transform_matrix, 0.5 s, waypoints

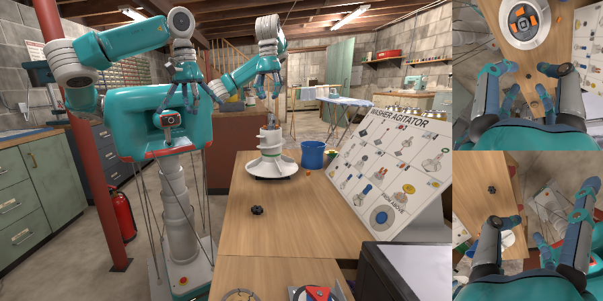R 418 38 321, 0 1 -100, -100 -9 -1, 31, tips 0 -22 124, 92 0 113, 0 22 123, -95 0 110. L 378 334 335, 0 0 -100, 5 100 0, 44, tips 0 29 123, 29 0 123, 0 -29 123, -29 0 123. Base. Camera 1003 -114 380, -88 37 -30, 41 91 -8
right matrix: 0.088 -0.996 0.005 0.418 -0.996 -0.088 0.005 0.038 -0.005 -0.005 -1.000 0.321; gripper: 0.031; thumb: 0.000 -0.022 0.124; index: 0.092 0.000 0.113; middle: 0.000 0.022 0.123; ring: -0.095 0.000 0.110
left matrix: -0.999 0.046 0.002 0.378 0.046 0.999 0.005 0.334 -0.002 0.005 -1.000 0.335; gripper: 0.044; thumb: 0.000 0.029 0.123; index: 0.029 0.000 0.123; middle: 0.000 -0.029 0.123; ring: -0.029 0.000 0.123
base: 0.000 0.000 0.000

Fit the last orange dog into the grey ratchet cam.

right matrix: 0.088 -0.996 0.005 0.419 -0.996 -0.088 0.006 0.037 -0.005 -0.005 -1.000 0.320; index: 0.096 0.000 0.108; ring: -0.096 0.000 0.109
left matrix: -0.995 -0.100 -0.011 0.419 -0.100 0.995 0.028 0.338 0.009 0.029 -1.000 0.308; gripper: 0.034; thumb: 0.000 0.023 0.123; index: 0.023 0.000 0.123; middle: 0.000 -0.023 0.123; ring: -0.022 0.000 0.123
base: 0.001 0.000 0.004
